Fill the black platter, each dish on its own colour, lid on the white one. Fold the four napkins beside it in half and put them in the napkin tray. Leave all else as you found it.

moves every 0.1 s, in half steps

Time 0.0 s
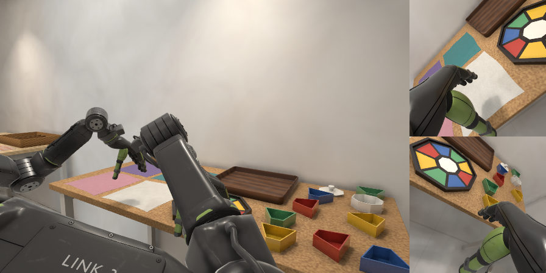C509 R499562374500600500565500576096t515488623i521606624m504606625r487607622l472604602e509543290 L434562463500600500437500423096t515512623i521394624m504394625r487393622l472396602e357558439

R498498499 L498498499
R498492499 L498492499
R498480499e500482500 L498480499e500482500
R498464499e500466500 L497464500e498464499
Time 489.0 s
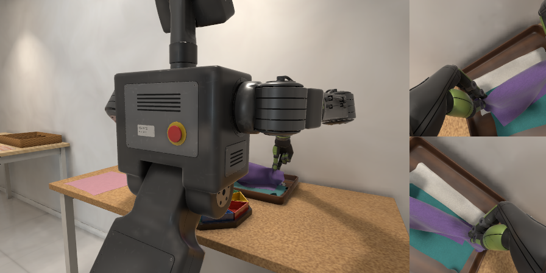C509 R580570506474593473549537579000t514542625i524547625m507551628r490543556l478542551e595502425 L538566530507599485447491415000t514462625i524452625m506451625r490457556l478458551e450540497

R490510480495500503500 L489496479
R490508480 L489496483
R492506484497500502500 L492496486
R495504489 L494496490
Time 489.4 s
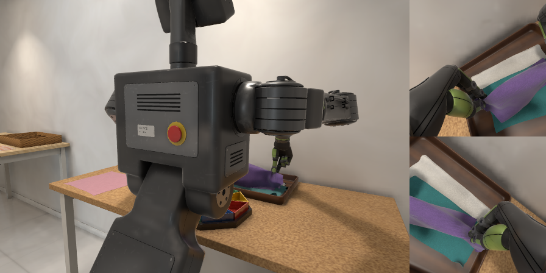C509 R578573502472591470548540578000t514542625i524547625m507551628r490543556l478542551e596503424 L536566527507599485447491415000t514462625i524452625m506451625r490457556l478458551e448541497

R497500495 L496498493
R498498497 L498498497
hold
hold
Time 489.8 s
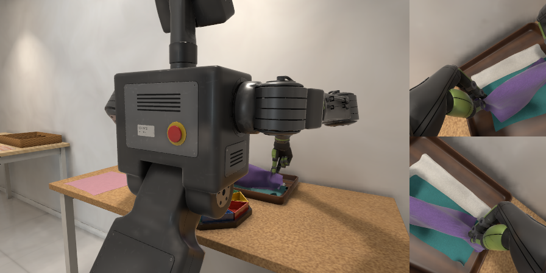C509 R578573502472591470548540578000t514542625i524547625m507551628r490543556l478542551e596503423 L536566526507599485447491415000t514462625i524452625m506451625r490457556l478458551e448541497

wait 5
R497498499 L496498500
R494498501 L492498503
R490498504498500501500 L489498505
R489498505 L485498507
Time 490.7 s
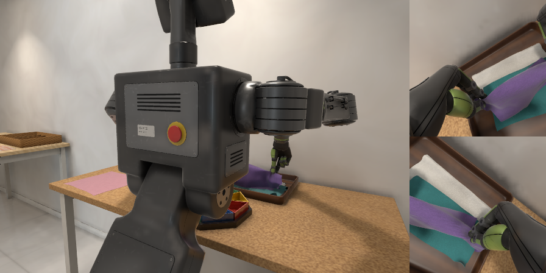C509 R577573502472591470548541578000t514542625i524547625m507551628r490543556l478542551e595504424 L535566527507599485447491415000t514462625i524452625m506451625r490457556l478458551e447541497

R487498506 L482498509498500501500
R485498507 L482498509
R485498507 L482498509
R487498506498502501500 L484498508
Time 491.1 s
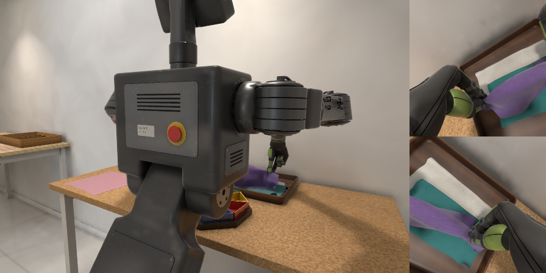C509 R574573505471591469548541578000t514542625i524547625m507551628r490543556l478542551e593504427 L531566529507599484447490416000t514462625i524452625m506451625r490457556l478458551e444541497

R487498506 L483504503498500501500
R487500506 L486510500497500502500
R490504504498500501500 L490514495495500503500
R492508503497500502500 L493516493
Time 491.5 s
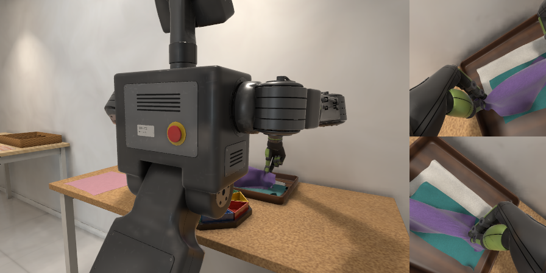C509 R571573506470590468548543576000t514542625i524547625m507551628r490543556l478542551e591504429 L528568530506598482448488416000t514462625i524452625m506451625r490457556l478458551e442541497

R494512501498500504500 L495516491498500504500
R498512501498500504500 L495514491498500504500
R499512498497500502500 L497512492497500502500
R499510498 L497512492497500502500
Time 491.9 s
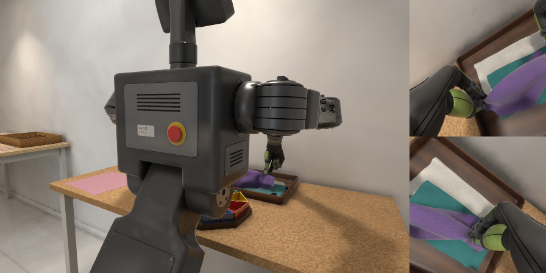C509 R570576507468589466547546575000t514542625i524547625m507551628r490543556l478542551e589507431 L527572528504598480448485416000t514462625i524452625m506451625r490457556l478458551e441542496

R501508497498500501500 L497510492
R501504497 L499506494498500501500
L498502497
hold
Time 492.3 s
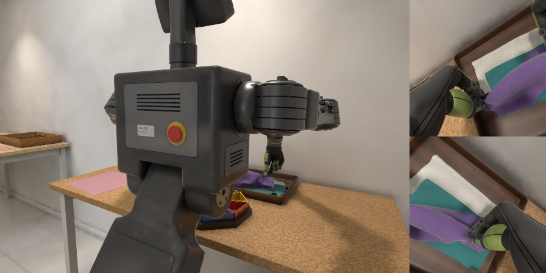C509 R570578507468588465547547575000t514542625i524547625m507551628r490543556l478542551e588508431 L526574528503598478448483416000t514462625i524452625m506451625r490457556l478458551e441543495

R501498497
hold
hold
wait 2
R501500497 L503498501
